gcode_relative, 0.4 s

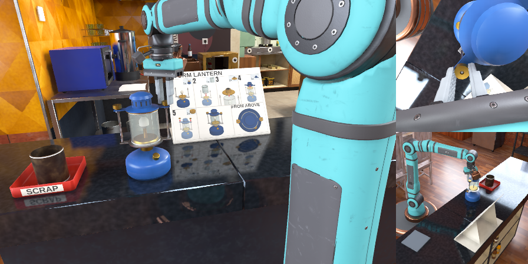R 625 -33 1033, 0 0 -100, 86 51 0, 23. Camera -83 282 1224, 80 -48 -36, -53 -85 -3

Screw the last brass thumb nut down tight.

G91 G1 X-0.1 Y-0.1 Z0.0 A-0.2 B-0.1 C-45.0 S0.0
